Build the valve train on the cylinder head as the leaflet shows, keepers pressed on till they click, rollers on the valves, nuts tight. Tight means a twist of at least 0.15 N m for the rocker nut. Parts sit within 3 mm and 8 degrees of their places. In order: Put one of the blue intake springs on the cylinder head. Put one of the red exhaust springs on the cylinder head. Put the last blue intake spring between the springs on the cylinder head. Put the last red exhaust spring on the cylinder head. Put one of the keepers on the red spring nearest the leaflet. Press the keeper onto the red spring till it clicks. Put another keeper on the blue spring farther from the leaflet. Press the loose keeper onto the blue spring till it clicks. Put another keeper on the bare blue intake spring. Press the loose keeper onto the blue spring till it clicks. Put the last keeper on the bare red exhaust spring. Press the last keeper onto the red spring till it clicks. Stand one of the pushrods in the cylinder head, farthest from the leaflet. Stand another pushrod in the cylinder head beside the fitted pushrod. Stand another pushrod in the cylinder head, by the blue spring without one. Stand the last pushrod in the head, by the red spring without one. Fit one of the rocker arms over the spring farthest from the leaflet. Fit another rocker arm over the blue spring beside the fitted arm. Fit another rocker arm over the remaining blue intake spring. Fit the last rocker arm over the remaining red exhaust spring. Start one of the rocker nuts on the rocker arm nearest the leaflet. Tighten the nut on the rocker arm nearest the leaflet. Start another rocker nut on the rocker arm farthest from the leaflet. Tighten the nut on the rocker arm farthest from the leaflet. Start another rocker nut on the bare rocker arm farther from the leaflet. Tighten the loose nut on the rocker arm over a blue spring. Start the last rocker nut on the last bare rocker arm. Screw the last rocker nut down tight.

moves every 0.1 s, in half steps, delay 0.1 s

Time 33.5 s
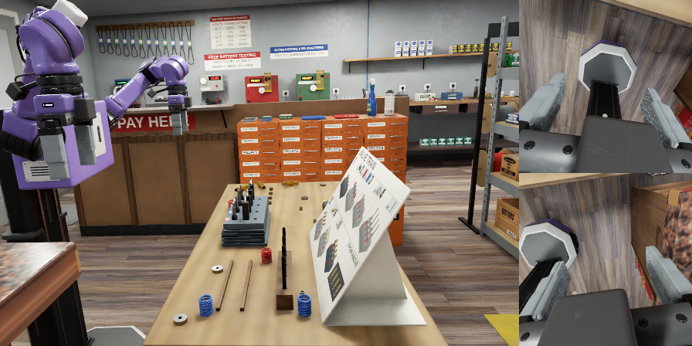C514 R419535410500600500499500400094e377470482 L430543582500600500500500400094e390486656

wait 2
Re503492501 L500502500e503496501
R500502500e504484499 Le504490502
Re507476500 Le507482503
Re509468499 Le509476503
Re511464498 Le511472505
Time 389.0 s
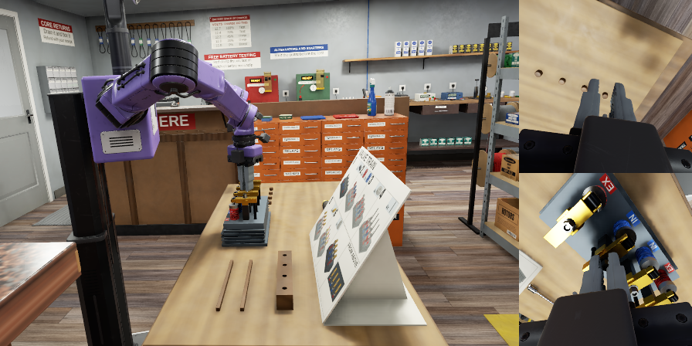C514 R489579518500600500417500555009e459492447 L479572620500600500487500599017e423480672

R500500500500544500500
R500500500500590500500
R500500500500626500500e500478510
R500500500500638500500
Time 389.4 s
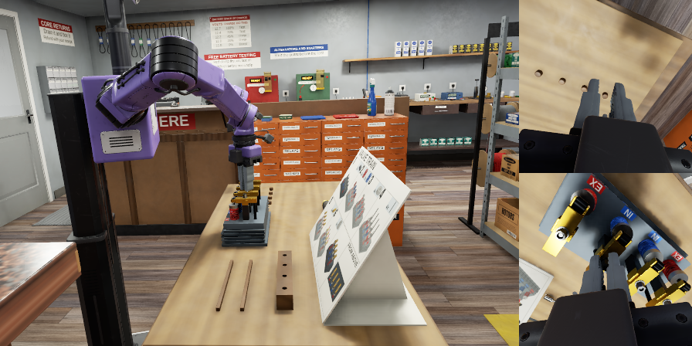C514 R489579518500600500444500583009e459489448 L479571620500600500487500599017e423480672

R500500500500640500500
R500500500500640500500e500466517
R500500500500640500500
R500500500500640500500e500466522
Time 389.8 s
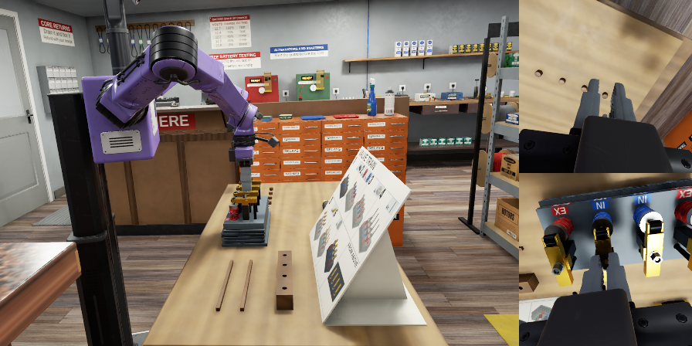C514 R489579518500600500521500598009e459484450 L479571620500600500487500599017e423480672

R500500500500640500500
R500500500500640500500e501464526
R500500500498640501500
R500500500498642501500e499458534
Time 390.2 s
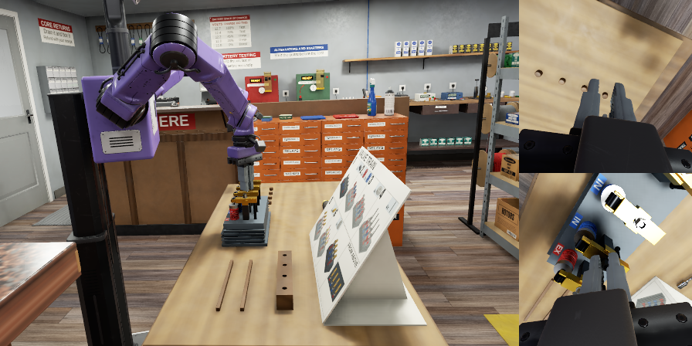C514 R489579518500600501579499561009e459479453 L479571620500600500487500599017e423480672

R500500500498642501500
R500500500500642500500e496454544
R499500498500640500500
R499500498500640500500e494452552
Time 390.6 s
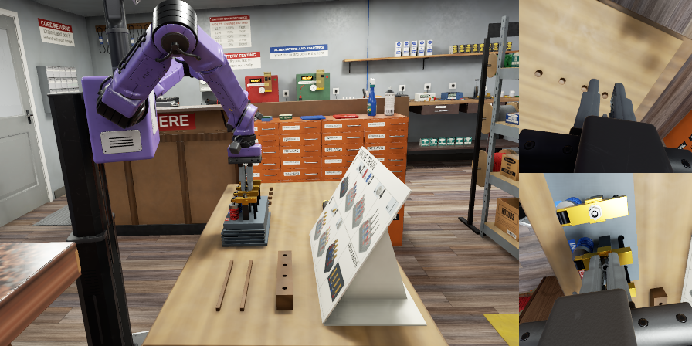C514 R489579518500600500597500474009e459470462 L479571620500600500487500599017e423480672

R499500498498640501500
R499500498498640501500e491452564
R499500498498640501500
R497500499500640500500
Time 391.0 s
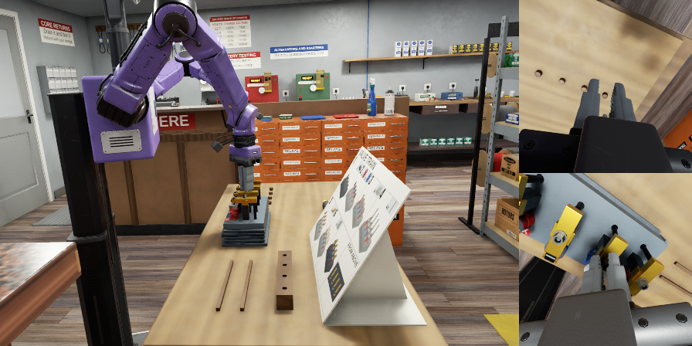C514 R489579518500600500548500412009e457462472 L479572620500600500487500599017e423480672

R497500499500640500500e487460577
R497500499500642500500
R498500501500642500500
R498500501498640501500e486476575
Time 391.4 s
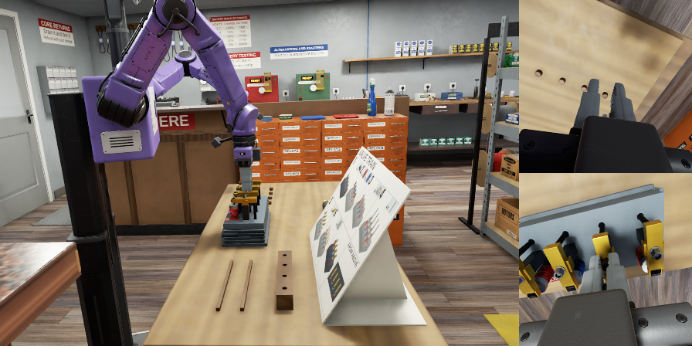C514 R489579518500600500469500405009e455455485 L479572620500600500487500599017e423480672

R498500501498640501500
R498500501500640500500
R498500501500640500500
R498500501500640500500e487490562
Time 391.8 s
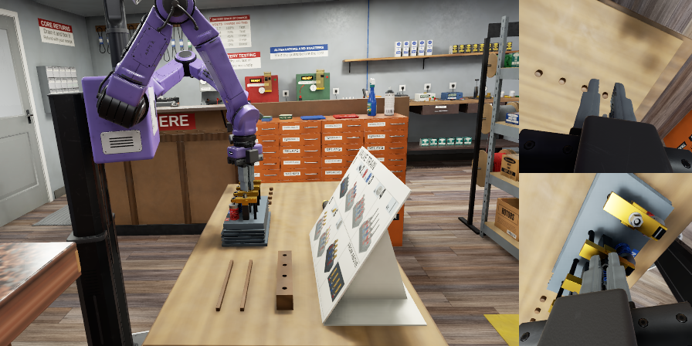C514 R489580518500600500414500448009e453453494 L479571620500600500487500599017e423480672

R498500501500640500500
R498500501500640500500
R500500500498638501500
R500500500498638501500e484500559
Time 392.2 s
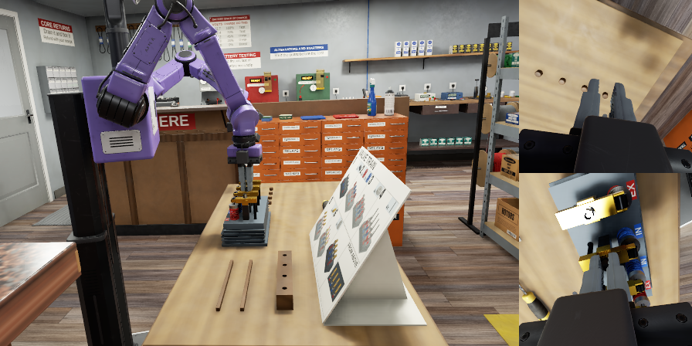C514 R489580518500600501407499536009e450451506 L479572620500600500487500599017e423480672

R500500500497640499500
R500500500497632499500
R500500500499594498500e484506555
R500500500500552500500
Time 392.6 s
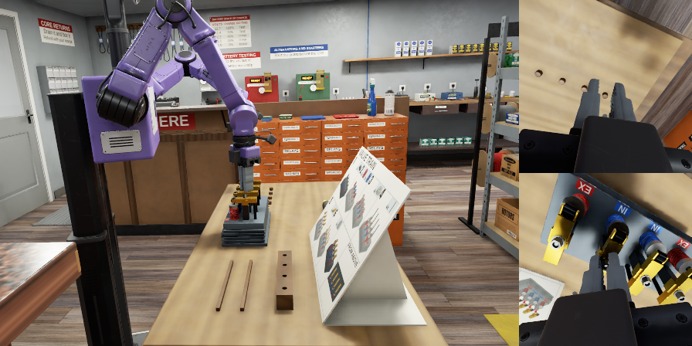C514 R488580518500600500456500590009e447452516 L479571620500600500487500599017e423480672

hold
hold
hold
hold
R500500500500498500510
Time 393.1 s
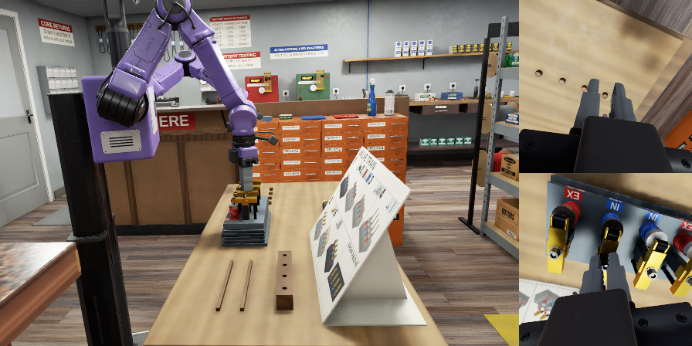C514 R488580518500600500464500593009e447452518 L479571620500600500487500599017e423480672

R500500500500498500508
hold
hold
R500500500500476500500
